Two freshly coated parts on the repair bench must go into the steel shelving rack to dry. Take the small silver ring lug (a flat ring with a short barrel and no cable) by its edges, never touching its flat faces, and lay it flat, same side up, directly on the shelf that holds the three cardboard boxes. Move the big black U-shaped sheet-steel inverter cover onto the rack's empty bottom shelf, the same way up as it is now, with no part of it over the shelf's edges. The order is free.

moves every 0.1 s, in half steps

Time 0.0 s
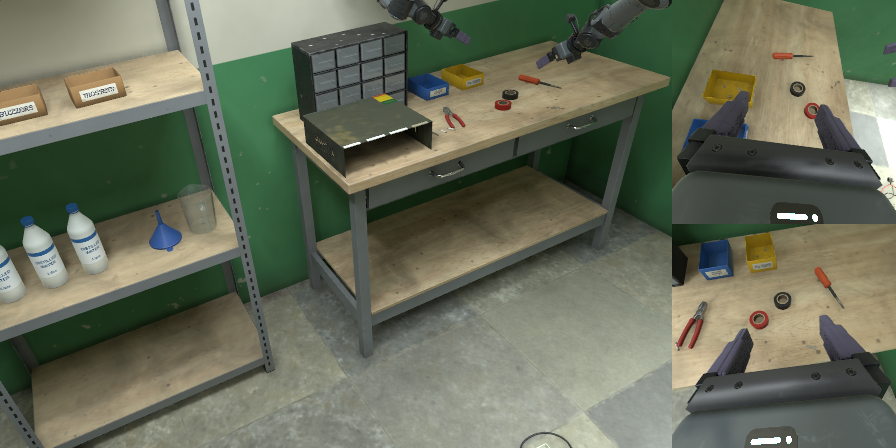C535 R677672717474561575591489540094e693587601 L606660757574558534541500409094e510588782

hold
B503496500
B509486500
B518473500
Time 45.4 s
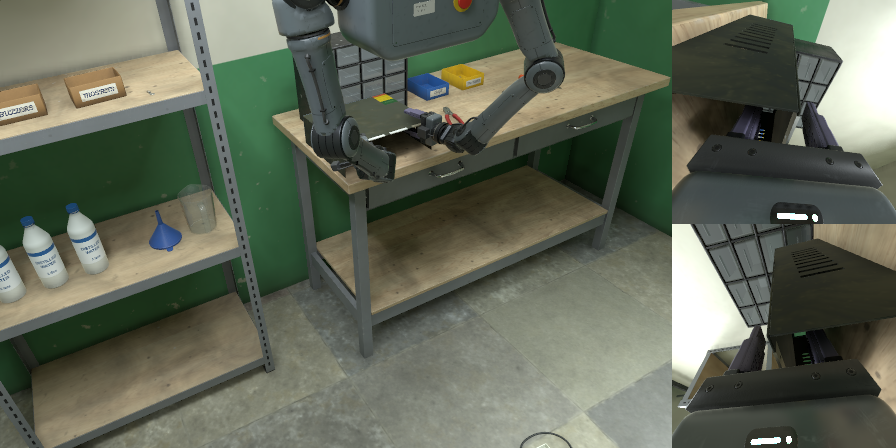C535 R546697670436500576500600500054e626632591 L498697645475500597500400499055e490641531

hold
hold
hold
R500500500500500500460 L500500500500500500460
R500500500500500500460 L500500500500500500460
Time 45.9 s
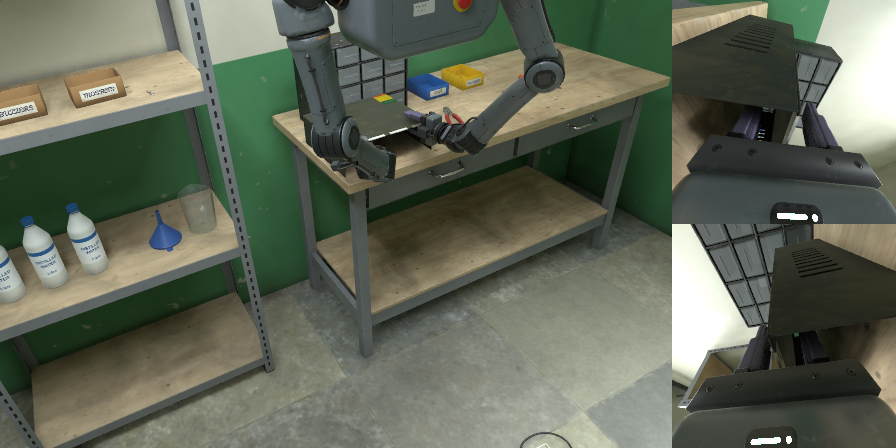C535 R546697670436500576500600500033e626632591 L498697645475500597500400499054e490641531

R500500500500500500460 L500500500500500500460
L500500500500500500460
L500500500500500500466
hold
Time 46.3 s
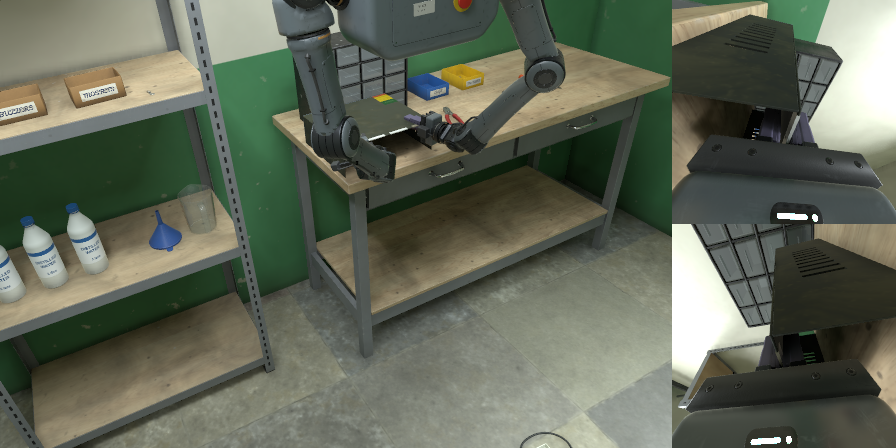C535 R546696670436500576500600500006e626632591 L498697645475500597500400500015e490641531

hold
hold
hold
hold
R501498498 L501498498
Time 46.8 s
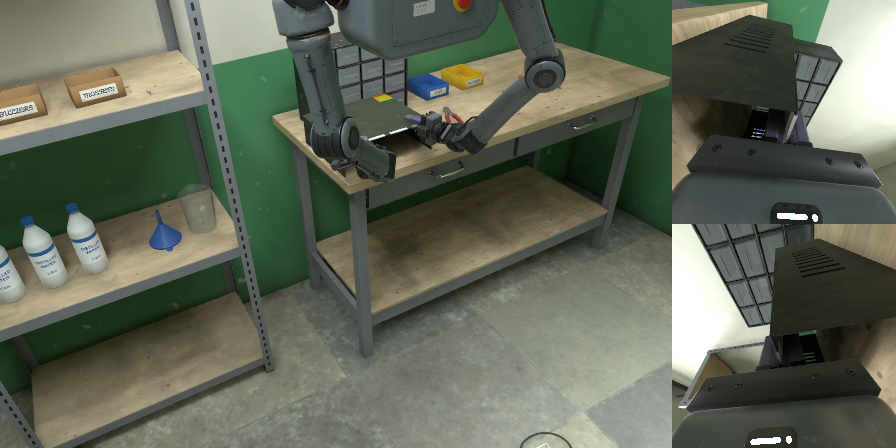C535 R546696670436500576500600500006e626632591 L498696645475500597500400500007e490641531

R502490497502500501500 L501490496503500500500
R502478494503500502500 L502478494504500501500
R502464494508500503500 L500464493508500503500
R500460497 L499460494509500504500
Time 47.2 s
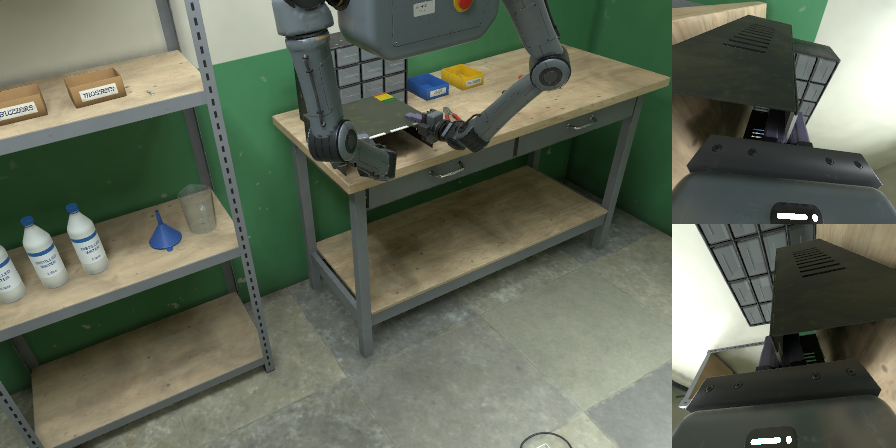C535 R547693668436500577500600500006e630630590 L499693644475500597500400500007e488641527

R500466497508500506500 L498464496509500504500
R501478498 L501476498
R502488501 L500488500
R498494503506500502500 L499494502506500502500
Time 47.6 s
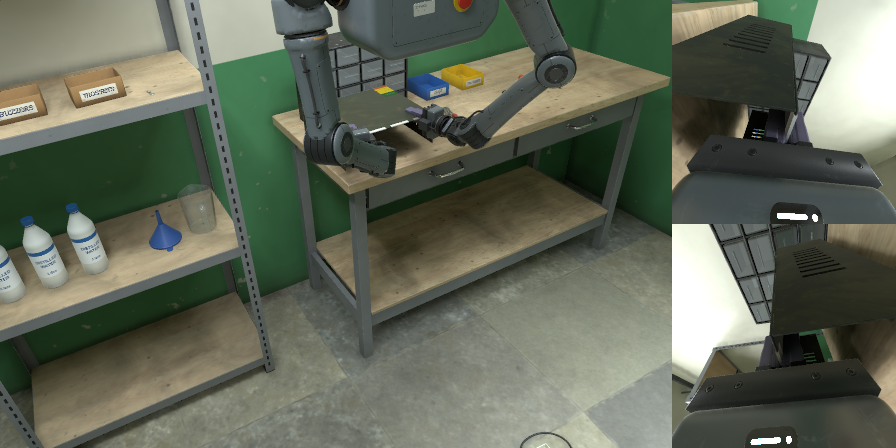C535 R547689667436498577499600502006e632629590 L499689643475498597501400498007e486641525

hold
hold
L499496502506502502500
R500496503 L499496502508502503500
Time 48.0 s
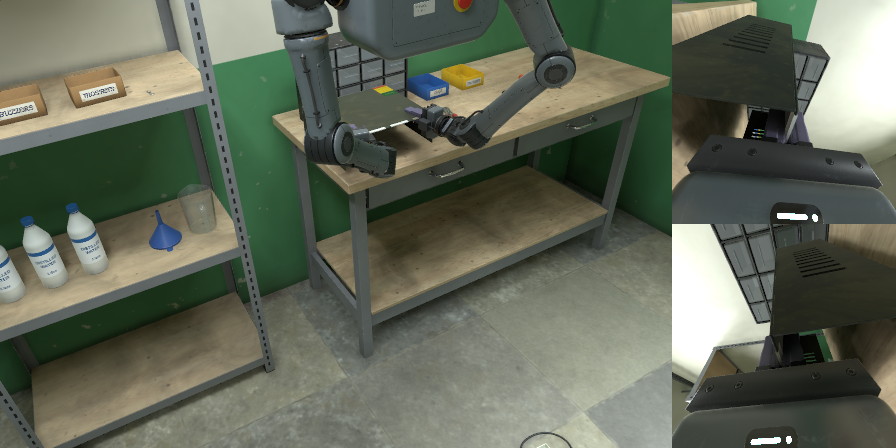C535 R547688668436497577499600503006e631629590 L498688643475497597501400497007e486641525

hold
hold
hold
R502496487 L500496483
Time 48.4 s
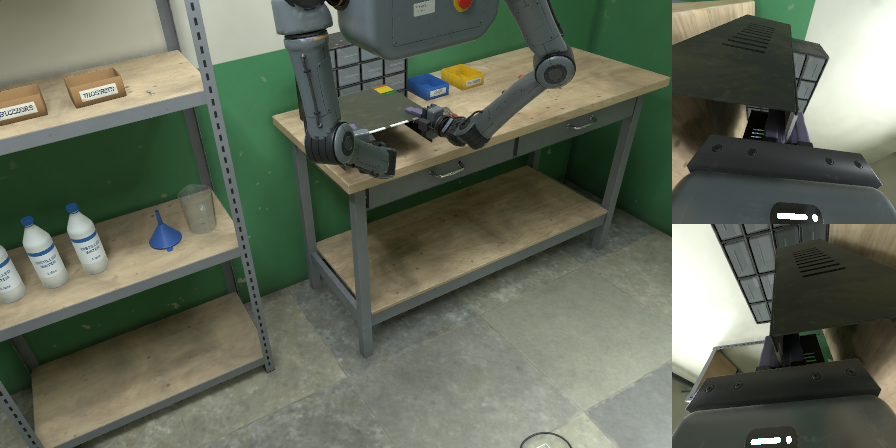C535 R547688668436497577499600503006e631629590 L498688643475496597502400496007e486641526

R504496465 L504496461
R508498439 L505498436
R509496424 L506496422
R509494414 L507494410
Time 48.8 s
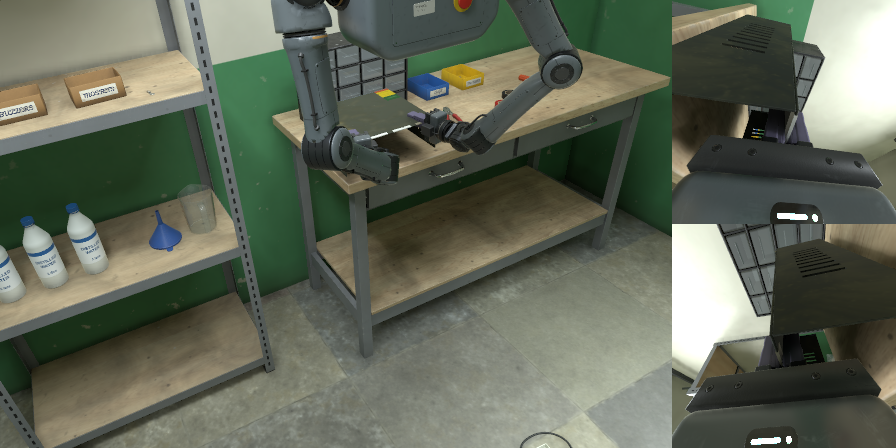C535 R548688656436497577499600503006e634628584 L500688631475496597502400496007e485640516

R510494407 L508494403
R512496401 L508496399
R510496400505500504500 L510496397506502505500
R510496400 L508494399
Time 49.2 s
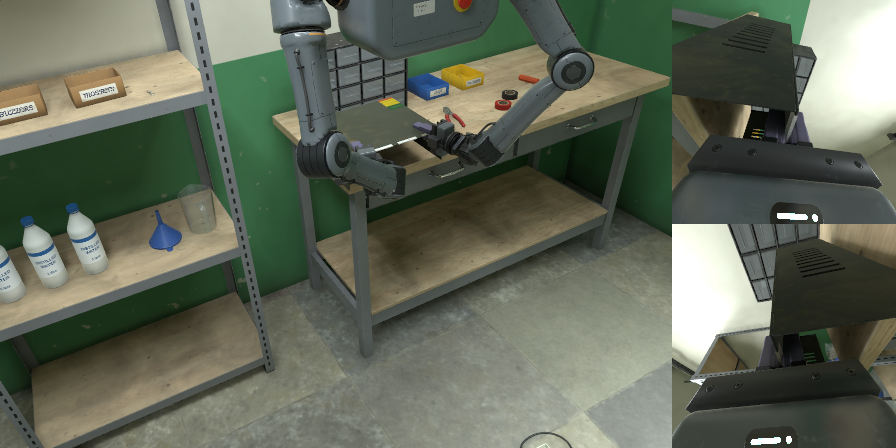C535 R550688634436496576498600503006e635625573 L501688609475495597502400496007e484636501

R512494401 L508494399
R511496398 L508496399
R511496398 L510496397
R510496400 L508496399506500502500
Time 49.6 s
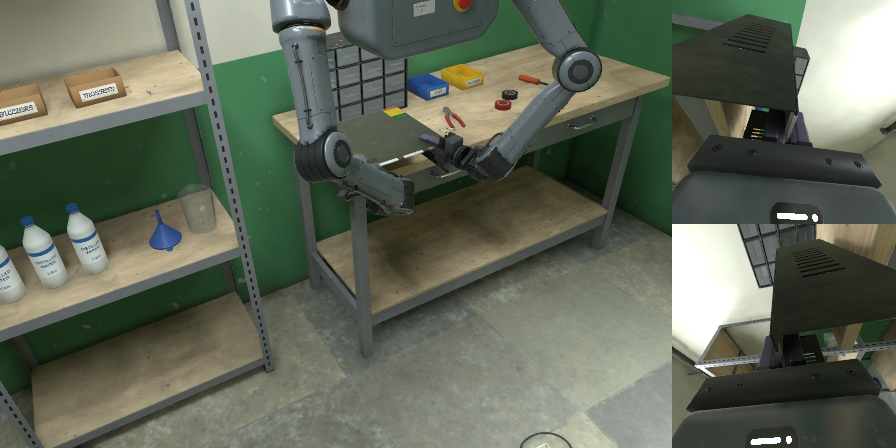C535 R552688612435496576498600504006e634622561 L503688587475495597503400496007e485630488

R512496401504500501500 L508496399
R512496401 L509496402
R512496401 L508496403506502505500
R510496407 L506496409
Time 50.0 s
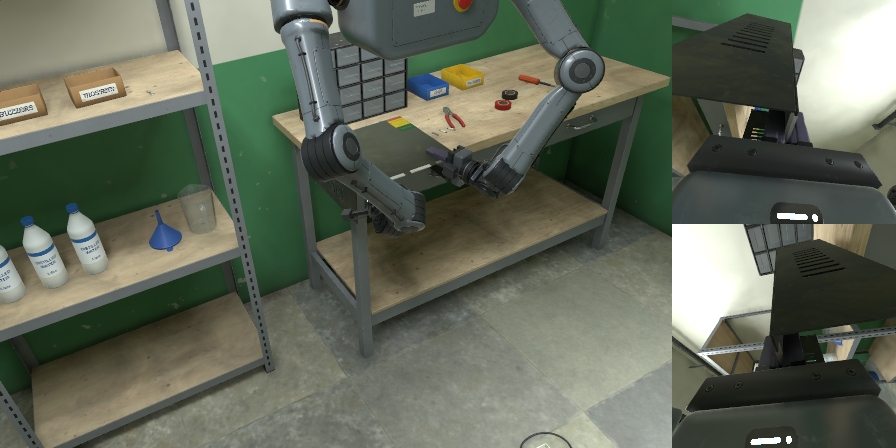C535 R553687590435495576498600504006e630619549 L506687565475494597503400494007e490623479

R508496419503500502500 L506496419505500504500
R508496436 L505496436
R508496453 L504496455
R504498475 L500496477
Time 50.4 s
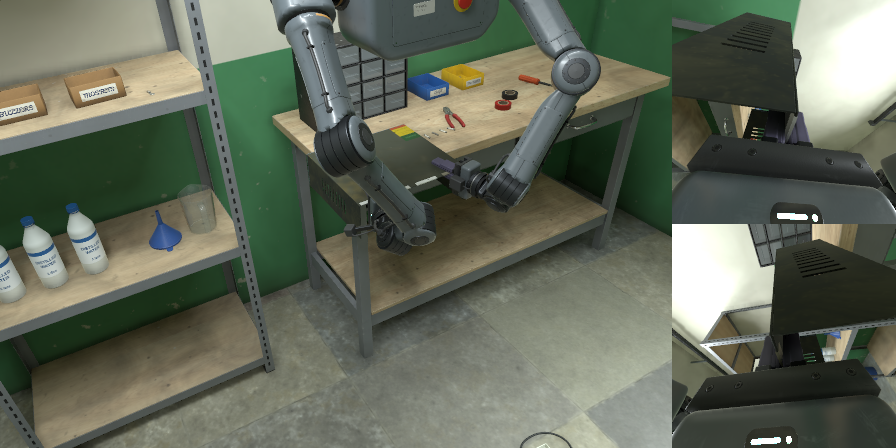C535 R555687575435495576498600505006e624617539 L507687550476494597503400494007e496618475

hold
hold
hold
hold
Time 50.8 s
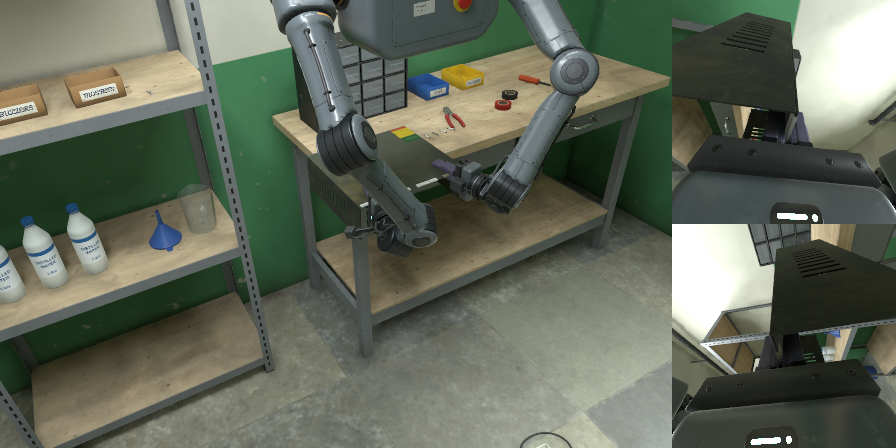C535 R555688574435495576498600504006e623616539 L507687549476494597503400494007e497618474

B501502500
B502507500
R499496502 B503514500
B505520500
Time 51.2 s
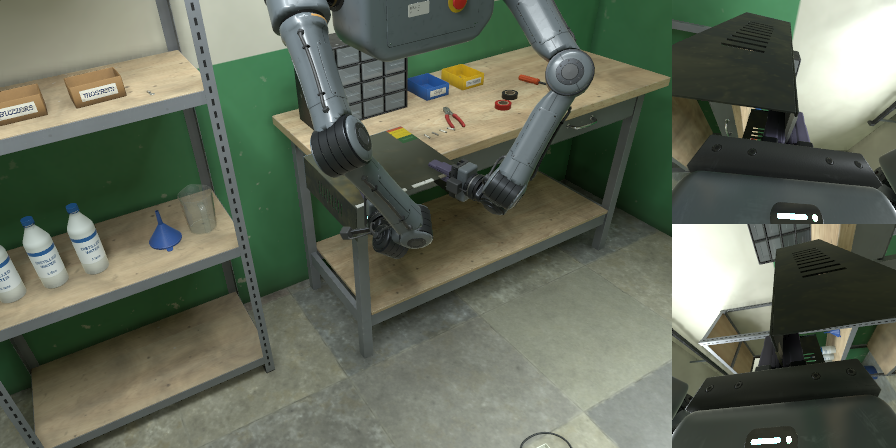C535 R551688573435495576498600504006e620616538 L503687548476494597503400494007e494618474

B506525500
B507530499
B508535499
B510540500
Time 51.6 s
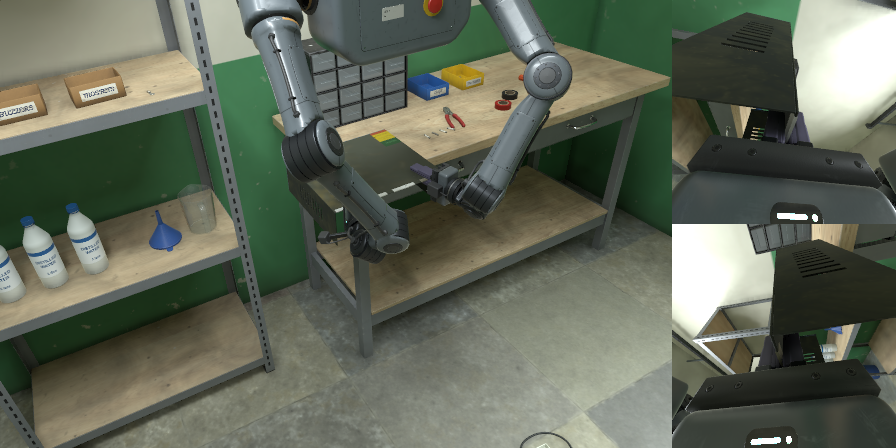C535 R537688570435495576498600504006e608616535 L489687544476494597503400494007e481618471

B511544500
B512548500
B513552500
B514556500
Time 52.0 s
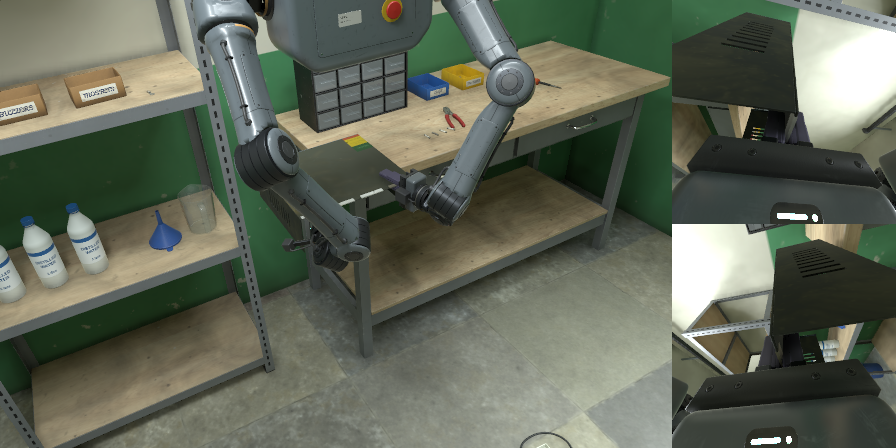C535 R515687565435495576498600504006e587616530 L467687539476494597503400494007e460618466

B514560499
B515563499
B516565499
B517567500
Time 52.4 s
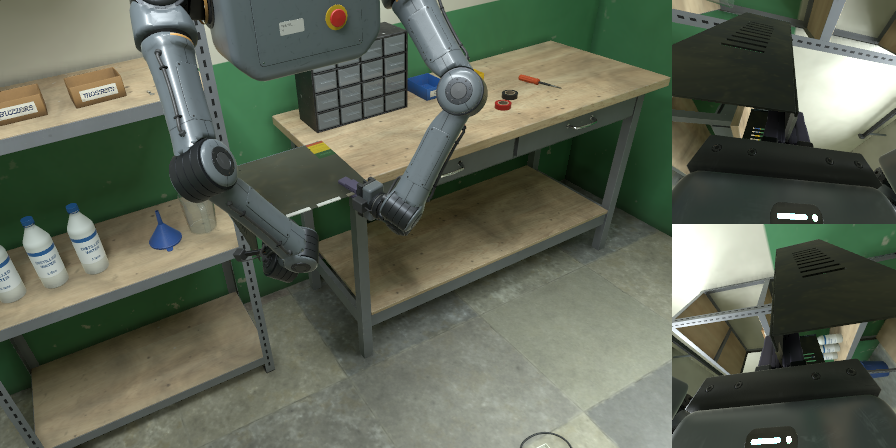C535 R487688558435495576498600504006e559616523 L439687533476494597503400494007e432618459

B517568500
B517569500
B517570499
B517571499
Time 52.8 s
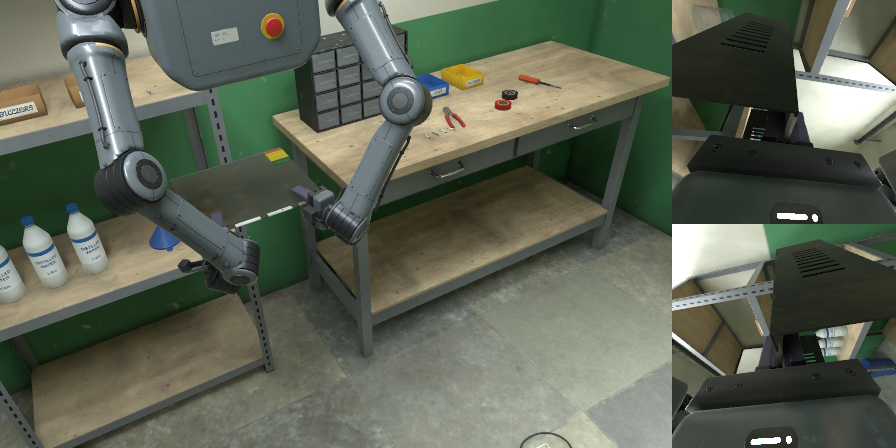C535 R456688550435495576498600504006e528616516 L408687525476494597503400494007e402618452

B517571500
B517570500
B517569499
B517568499
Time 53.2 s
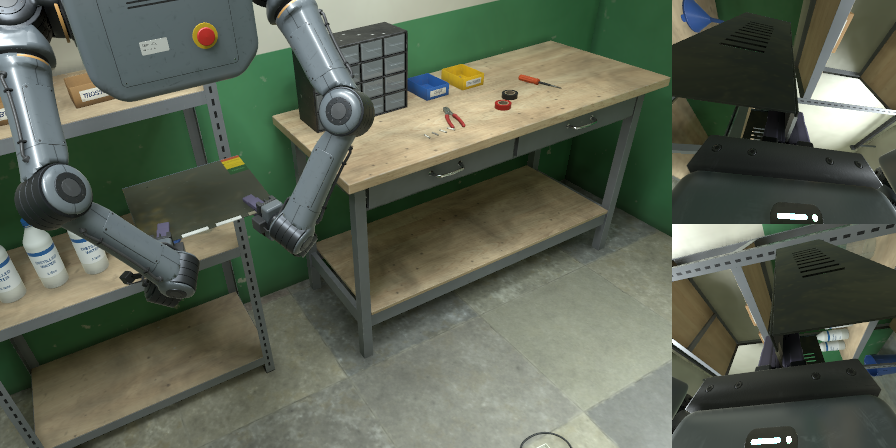C535 R425688543436495576498600504006e497616508 L377687518476494597503400494007e370618445

B516566500
B515563500
B515561500
B514558499
